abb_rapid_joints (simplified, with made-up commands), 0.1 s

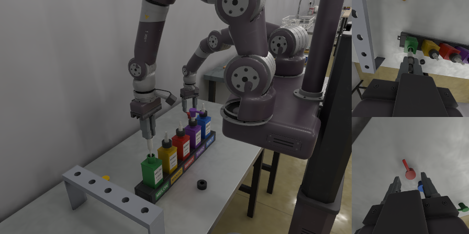R joints 18 81 16 41 0 41 9, 553 -345 61, 0 0 -100, -45 -89 0, 56. L joints 8 13 38 110 0 19 -8, 361 231 258, 0 0 -100, 1 -100 0, 14. Torso joints 855. Base. Camera -121 768 688, 50 -73 -46, -83 -56 -3
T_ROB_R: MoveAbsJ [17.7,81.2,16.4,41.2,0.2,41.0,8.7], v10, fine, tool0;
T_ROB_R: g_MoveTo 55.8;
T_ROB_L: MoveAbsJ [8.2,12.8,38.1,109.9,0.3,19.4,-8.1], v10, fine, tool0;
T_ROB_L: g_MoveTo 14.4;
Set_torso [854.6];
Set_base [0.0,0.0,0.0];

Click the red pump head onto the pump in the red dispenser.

T_ROB_R: MoveAbsJ [17.7,81.1,16.5,41.2,0.2,40.9,8.7], v10, fine, tool0;
T_ROB_L: MoveAbsJ [8.1,16.7,40.7,108.0,0.4,14.5,-8.2], v200, fine, tool0;
T_ROB_L: g_MoveTo 0.1;
